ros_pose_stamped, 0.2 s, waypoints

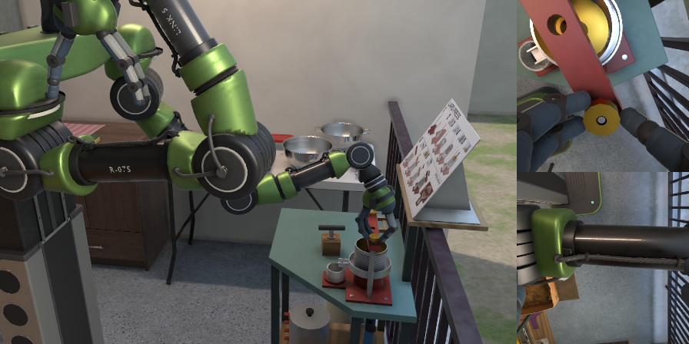R 237 -244 1569, 0 0 -100, 100 0 0, 126, tips 0 -75 146, 12 74 147, -12 74 147. L 700 341 1024, -1 1 -100, 88 -48 -1, 25, tips 0 22 145, 12 -19 147, -12 -21 146. Base. Camera 631 -930 1762, -19 90 -40, 98 20 -1
right_pose: {position: {x: 0.2370, y: -0.2441, z: 1.5693}, orientation: {x: -0.707, y: -0.707, z: 0.001, w: 0.001}}
right_gripper: {position: 0.1261}
right_thumb: {thumb_x: 0.0000, thumb_y: -0.0748, thumb_z: 0.1456}
right_index: {index_x: 0.0115, index_y: 0.0736, index_z: 0.1467}
right_middle: {middle_x: -0.0115, middle_y: 0.0736, middle_z: 0.1467}
left_pose: {position: {x: 0.6998, y: 0.3410, z: 1.0243}, orientation: {x: -0.861, y: -0.509, z: 0.001, w: 0.004}}
left_gripper: {position: 0.0250}
left_thumb: {thumb_x: 0.0000, thumb_y: 0.0224, thumb_z: 0.1452}
left_index: {index_x: 0.0115, index_y: -0.0187, index_z: 0.1468}
left_middle: {middle_x: -0.0115, middle_y: -0.0206, middle_z: 0.1462}
base: {forward: 0.0000, left: 0.0000, turn_left: 0.000}

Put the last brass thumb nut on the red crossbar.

right_pose: {position: {x: 0.2371, y: -0.2440, z: 1.5694}, orientation: {x: -0.707, y: -0.707, z: 0.001, w: 0.000}}
left_pose: {position: {x: 0.7067, y: 0.3565, z: 1.0252}, orientation: {x: -0.861, y: -0.509, z: 0.000, w: -0.002}}
left_gripper: {position: 0.0290}
left_thumb: {thumb_x: 0.0000, thumb_y: 0.0240, thumb_z: 0.1452}
left_index: {index_x: 0.0115, index_y: -0.0204, index_z: 0.1467}
left_middle: {middle_x: -0.0115, middle_y: -0.0222, middle_z: 0.1461}
base: {forward: 0.0000, left: -0.0002, turn_left: 0.000}
